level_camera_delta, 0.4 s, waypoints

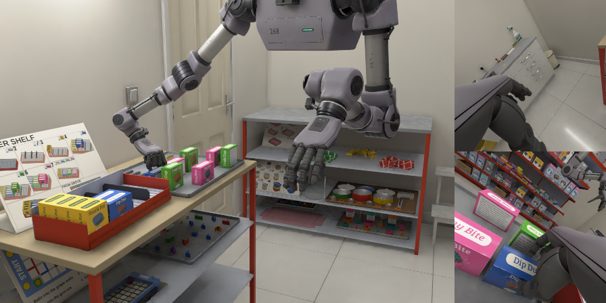R -288 490 1638, 10 99 -4, 83 -10 -54, 23, tips 14 20 124, 23 72 125, 5 44 69, -11 40 62, -27 38 56. L 171 289 898, 0 100 0, 72 0 70, 96, tips 15 12 123, 26 -105 124, 5 -106 125, -16 -106 122, -40 -102 103. Base. Camera 558, 0 25 97, 100 1 0

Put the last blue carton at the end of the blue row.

R498440500500502500485t502517497i499483496m500500496r500500497l500501497 L500500500 B500500500
